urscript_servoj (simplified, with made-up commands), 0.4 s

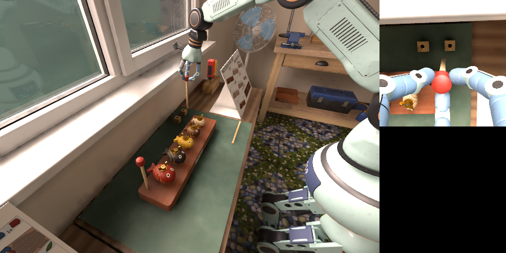R joints 22 39 66 11 53 96, 628 -224 254, 26 0 -97, -52 -84 -14, 20, tips 0 -19 146, 15 8 146, -16 9 146. Torso joints 254. Base. Camera 296 513 592, 31 -72 -63, -92 -39 -1
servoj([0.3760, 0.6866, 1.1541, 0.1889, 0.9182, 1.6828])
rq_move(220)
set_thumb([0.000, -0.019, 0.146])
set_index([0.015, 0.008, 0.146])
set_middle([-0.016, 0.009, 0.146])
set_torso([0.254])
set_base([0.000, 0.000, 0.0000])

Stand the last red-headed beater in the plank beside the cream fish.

servoj([0.3561, 0.4692, 1.5479, 0.2099, 0.7476, 1.6616])
rq_move(246)
set_thumb([0.000, -0.009, 0.141])
set_index([0.002, 0.001, 0.139])
set_middle([-0.003, 0.002, 0.140])
